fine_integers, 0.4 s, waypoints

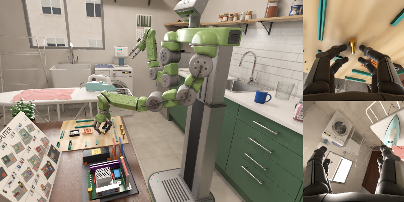R 222 -632 1237, 24 -75 -62, 74 56 -39, 126, tips 18 -74 147, 18 74 147, -18 74 147, -18 -74 147. L 564 -122 779, 12 -24 -96, 90 43 0, 29, tips 18 21 147, 18 -24 147, -18 -21 147, -18 21 147. Base. Camera 578 986 1381, -28 -90 -34, -96 29 4
22219,-63167,123714,8789,22509,-9086,12610,1842,-7394,14663,1842,7407,14698,-1842,7376,14669,-1842,-7372,14670,56430,-12213,77877,15488,24541,-2135,2875,1842,2111,14659,1842,-2364,14678,-1842,-2106,14681,-1842,2060,14660,0,0,0

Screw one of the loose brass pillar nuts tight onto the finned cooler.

22257,-63169,123705,8797,22499,-9067,12610,1842,-7381,14669,1842,7404,14701,-1843,7362,14675,-1842,-7362,14675,56447,-12212,78487,15488,24537,-2130,2431,1842,2199,14660,1842,-1961,14676,-1842,-2037,14682,-1842,2096,14670,16,8,2
